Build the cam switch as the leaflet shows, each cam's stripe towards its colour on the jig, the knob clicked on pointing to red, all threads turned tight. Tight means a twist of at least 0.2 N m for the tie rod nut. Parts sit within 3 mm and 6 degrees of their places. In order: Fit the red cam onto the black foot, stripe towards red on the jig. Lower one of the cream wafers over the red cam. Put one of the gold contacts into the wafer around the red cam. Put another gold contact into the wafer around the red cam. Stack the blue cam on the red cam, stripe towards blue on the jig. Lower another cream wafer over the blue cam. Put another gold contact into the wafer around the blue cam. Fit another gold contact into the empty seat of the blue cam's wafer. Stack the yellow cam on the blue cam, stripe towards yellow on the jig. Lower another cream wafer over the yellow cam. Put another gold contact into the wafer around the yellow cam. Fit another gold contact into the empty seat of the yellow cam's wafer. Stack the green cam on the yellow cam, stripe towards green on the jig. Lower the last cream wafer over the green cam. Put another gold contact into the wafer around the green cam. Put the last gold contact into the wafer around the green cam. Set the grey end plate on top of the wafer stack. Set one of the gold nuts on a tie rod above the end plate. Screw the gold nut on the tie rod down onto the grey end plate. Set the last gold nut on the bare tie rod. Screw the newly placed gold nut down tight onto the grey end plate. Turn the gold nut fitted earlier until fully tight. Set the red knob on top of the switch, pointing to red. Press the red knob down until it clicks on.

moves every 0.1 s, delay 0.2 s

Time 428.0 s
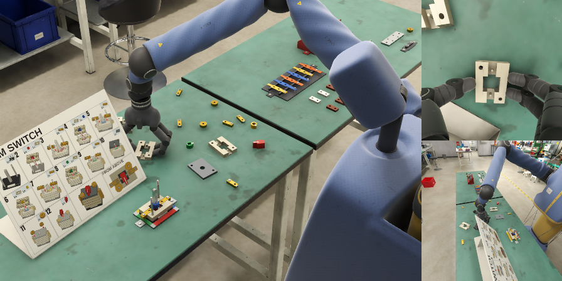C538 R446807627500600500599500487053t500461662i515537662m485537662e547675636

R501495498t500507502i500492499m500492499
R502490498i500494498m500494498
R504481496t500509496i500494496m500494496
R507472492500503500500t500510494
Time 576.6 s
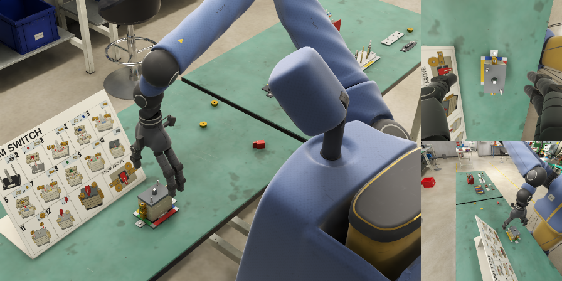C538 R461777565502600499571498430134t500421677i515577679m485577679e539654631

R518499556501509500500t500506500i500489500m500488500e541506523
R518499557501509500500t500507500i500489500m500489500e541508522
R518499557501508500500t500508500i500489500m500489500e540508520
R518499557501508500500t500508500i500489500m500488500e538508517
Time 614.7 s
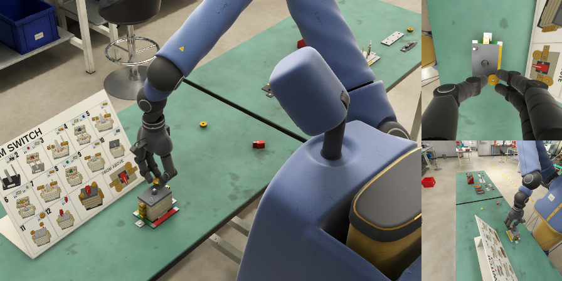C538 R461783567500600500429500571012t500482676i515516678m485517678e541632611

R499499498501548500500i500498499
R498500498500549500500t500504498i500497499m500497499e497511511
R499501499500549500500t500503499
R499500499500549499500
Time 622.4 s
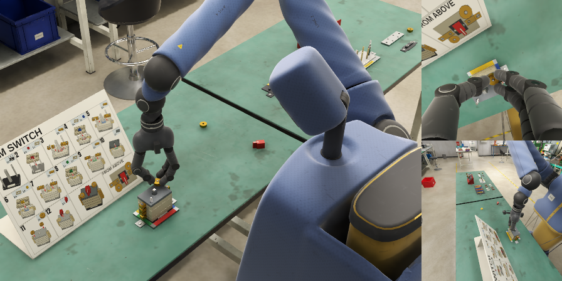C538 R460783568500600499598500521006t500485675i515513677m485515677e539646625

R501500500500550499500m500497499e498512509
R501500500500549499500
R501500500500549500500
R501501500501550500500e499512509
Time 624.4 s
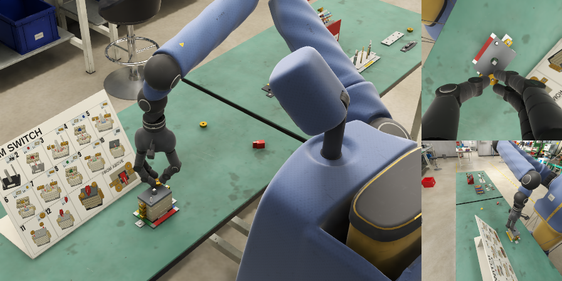C538 R461783568500600500402500519004t500486675i515512677m485513677e537667639

Rt500502500
R500500499500500500500t500501500m500498500
R500496499t500497500i500503500m500502500
R501492499t500489502i500510501m500509501
R501490500t500485502i500514501m500513501
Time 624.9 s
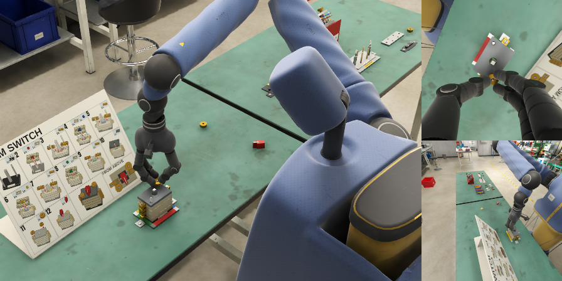C538 R461783568500600500403500523003t500487675i515512677m485513677e537667639

R502491504500499500500m500511501e508494501
R505495513500497500500e515487500
R508497524500495500500e524483502
R512498537500493500500e533490510
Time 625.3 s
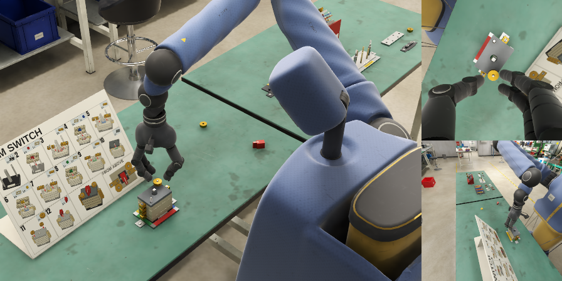C538 R462780569500600500402500522029t500473677i515525678m485525678e540665639

R516499547500491500500e539500517
R518500552500488500500e542505520
R518499554501486500500e541504518
R517498553501485500500e540504516
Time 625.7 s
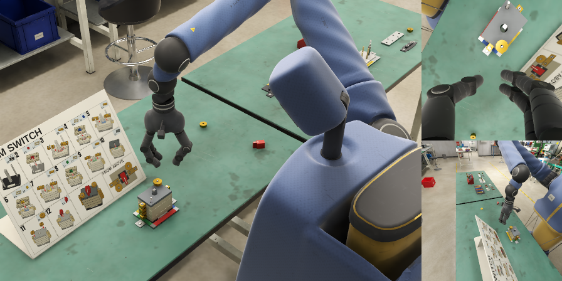C538 R468780587500600499400500510031t500472677i515526678m485526678e553660643

R517498553501484500500e538504513
R518499553501485500500e537505512
R518499554501485500500e535505510
R518500554502485500500e532505508
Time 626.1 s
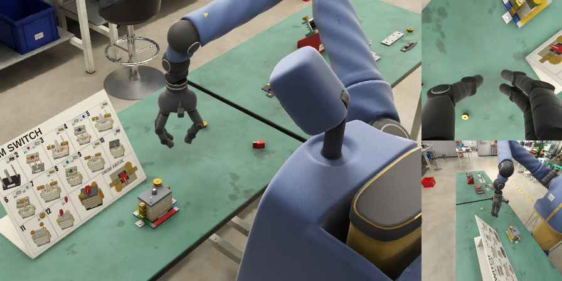C538 R476779610500600499401500487031t500472677i515526678m485526678e571662650

R518501553502486500500e530507508
R518507553501486500500e526509508
R517515553501487500500
R516525551501489500500
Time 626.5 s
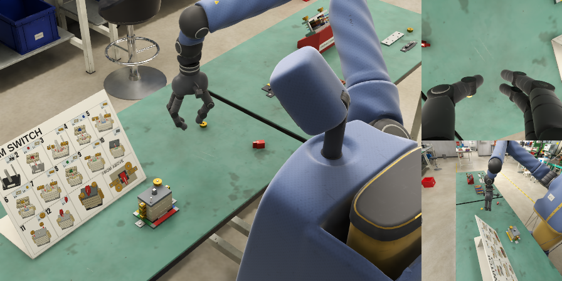C538 R484780634500600499406499466031t500472677i515526678m485526678e586664653

R516531546501492500500
R512532536502495500500
R508528525502497500500
R504520512
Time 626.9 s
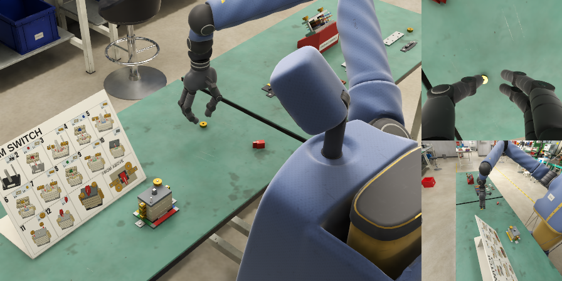C538 R491792656500600499412499452031t500472677i515526678m485526678e595672658

R502511503501499500500
R501504499
hold
hold
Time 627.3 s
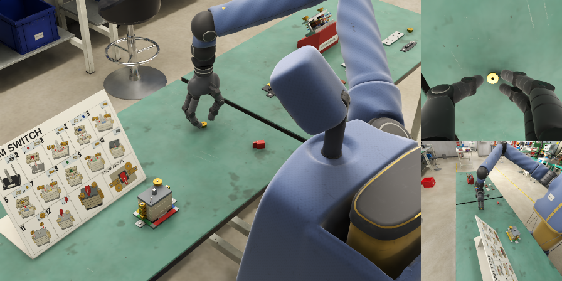C538 R493800661500600500413500450031t500472677i515526678m485526678e596678660

hold
hold
R499498499
R499497499
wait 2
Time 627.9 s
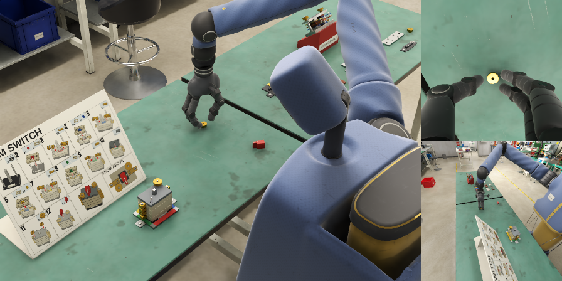C538 R493800661500600500413500450031t500472677i515526678m485526678e596678661

R500499498
R500500498
R500502499500501500500
R500504499
R500505499500502500500
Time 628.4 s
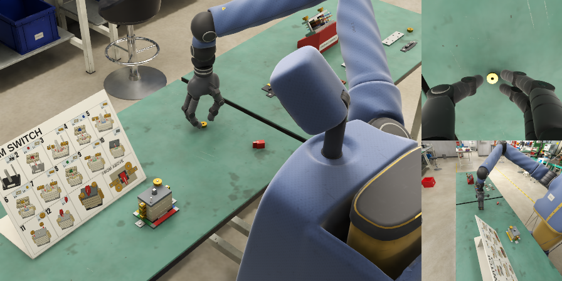C538 R493800661500600500413500450031t500472677i515526678m485526678e596678661

R500504498
R500504498
R500504499
R500503499
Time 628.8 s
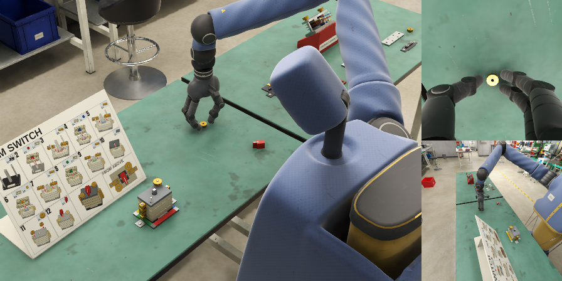C538 R493803661500600500412500452031t500472677i515526678m485526678e596679661

R500502499
R500499499
hold
Rt500499500
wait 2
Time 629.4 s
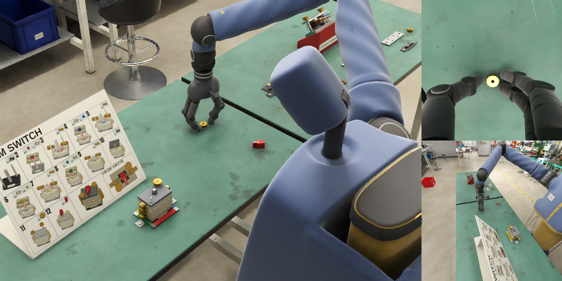C538 R493804662500600500412500452031t500472676i515526678m485526678e595680662

hold
R500498498t500504500i500495500m500495500
hold
Rt500505500i500495500m500495500
Rt500505500i500495500m500495500
Rt500504500i500495500m500495500
Rt500505500i500495500m500495500
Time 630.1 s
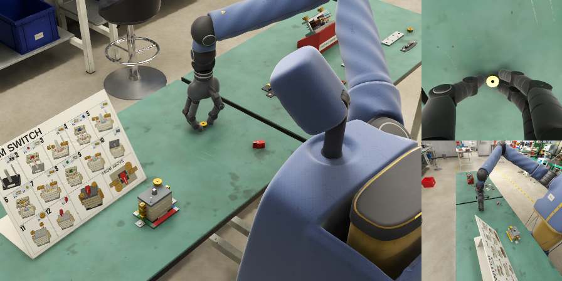C538 R493804661500600500412500452023t500476676i515522678m485522678e595680662

Rt500500501i500495500m500498500
Rt500499500i500499500m500500499
Rt500504498i500498499m500496498
Rt500508497i500496498m500494498
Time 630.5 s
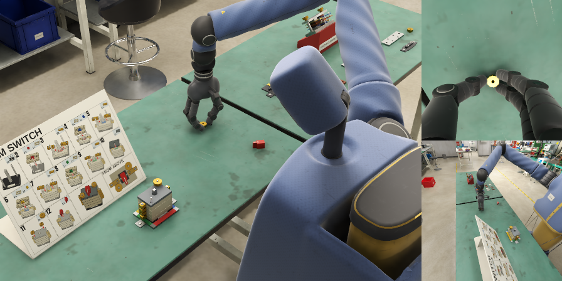C538 R493804661500600500412500452016t500479677i515517678m485518679e596680662

R500498499t500507498i500497499m500495499
R499492499t500506498i500497499m500495499
R499483497500499500500t500506498m500494498
R498470492500496500500i500496499
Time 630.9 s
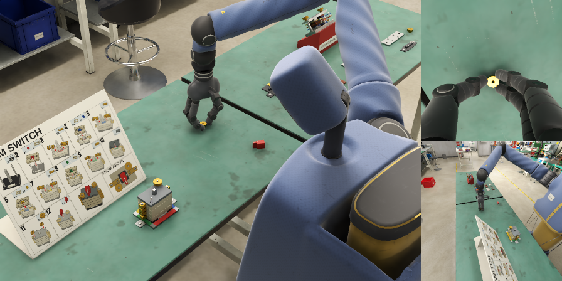C538 R493804661500600500412500452013t500481676i515516678m485518678e596680662

R496460484500492499500m500493498e498479491
R490453471501485499500t500507498e493472487
R486455459500478499500t500508497i500495498m500492497e487470485
R484464449500471499500e483474486
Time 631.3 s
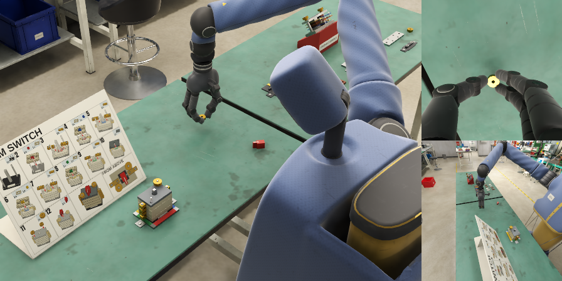C538 R492793658500600500416500446013t500481676i515516678m485518678e596674659

R482475444500466500500t500508497i500494498e477478486
R482488441499462499500i500495498e473482487
R482496442499460499500e469487488
R482499442499460499500e468489488
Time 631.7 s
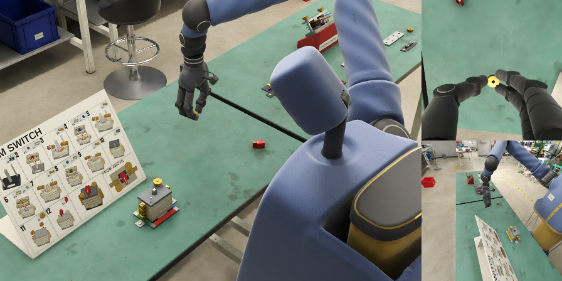C538 R485777638500600501444501417012t500482676i515515678m485517678e589662652

R482498441498460500500e467489487
R482498441498460500500e466489485
R482499442499460500500e464490483
R481499441498460500500e463491481
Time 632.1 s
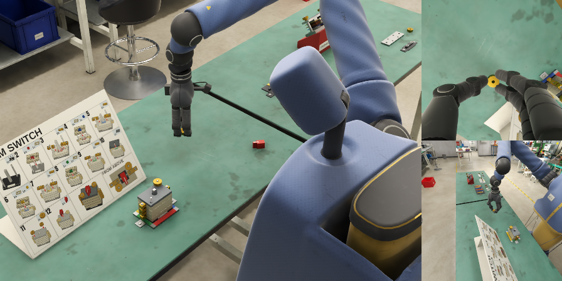C538 R477777614501600501501501400012t500482676i515515678m485517678e574655646

R482499441498461500500e463491480
R482499442498462500500e462491478
R482499442498462500500e462492476
R482499442498464500500e463494474
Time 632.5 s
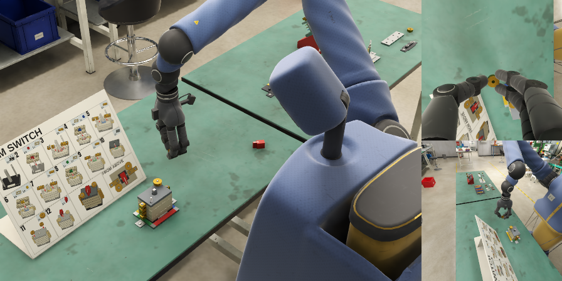C538 R469777589502600500557499418012t500482676i515515678m485517678e557649636

R482499443498468500500e463495473
R484498449499473500500e467496475
R487499457499479501500e473497479
R491502469499486501500e481501486
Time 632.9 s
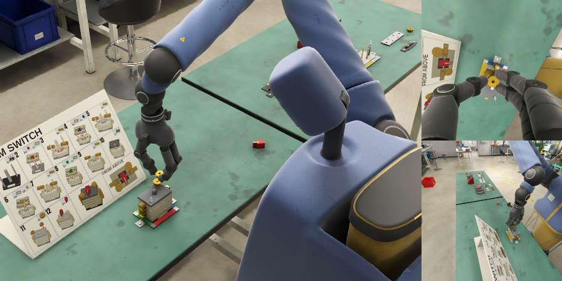C538 R461777564503600500591497459012t500482676i515515678m485517678e540645624

R495503482499492500500e488503494
R498502491e494504499
Re499502502
hold
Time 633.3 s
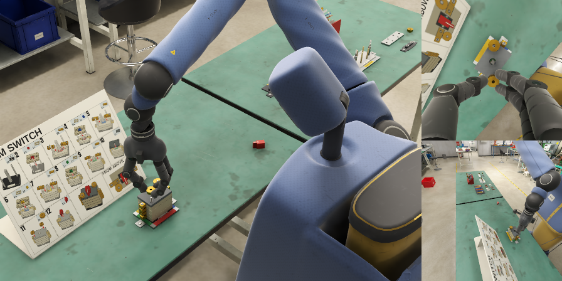C538 R457778551503600500598497481012t500482676i515515678m485517678e530644616

hold
hold
R500502499
R500504500
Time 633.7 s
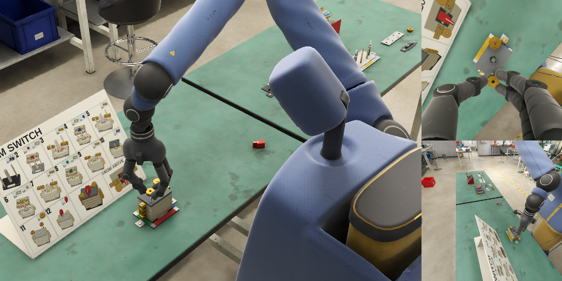C538 R457778550503600499598497482012t500482676i515515678m485517678e530644616

R500505500
R500504500
R500504499
R500504499
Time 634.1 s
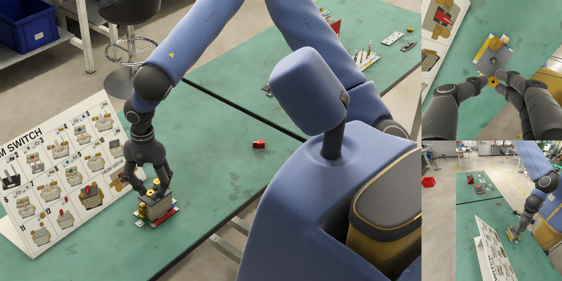C538 R457780551503600499598497481012t500482676i515515678m485517678e529645616

R500504499
R500504499
R500504498
R500504498
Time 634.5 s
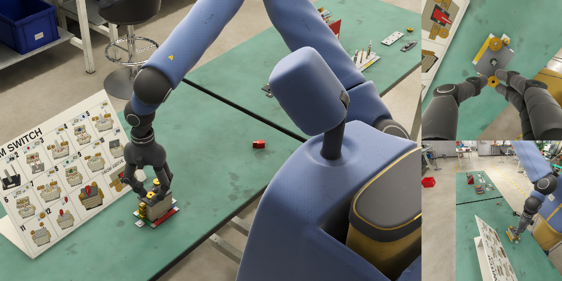C538 R457782551503600499598497481012t500482676i515515678m485517678e528646617

R500504499
R500503499
R500502499
R500499499
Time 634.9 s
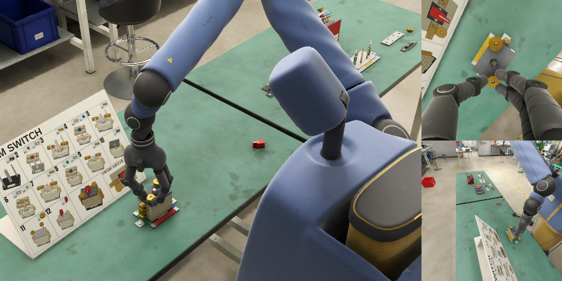C538 R457784551503600499598497481012t500482676i515515677m485517678e527647617

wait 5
Rt500507498i500496499m500493498
Rt500503499i500498499m500497499
Rt500499500i500501500m500501500
Rt500498500i500502500m500502500
Rt500497500i500503500m500503500
Rt500496500i500504500m500504500
Rt500496500i500507500m500505500
Rm500503500
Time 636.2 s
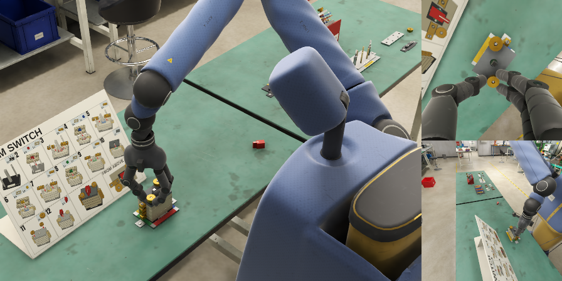C538 R457784551503600499598497481018t500479676i515518678m485520678e527648617

Rt500498500
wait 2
R500498498
hold
R500495499
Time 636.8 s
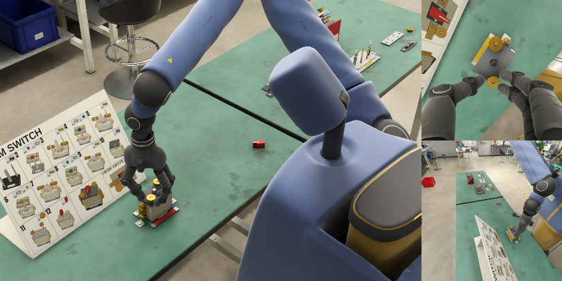C538 R457784551503600499598497481027t500475676i515524678m485524678e527648617

R500493499
R500492498500500501500
R500494497500500502500
R500496498500500502500
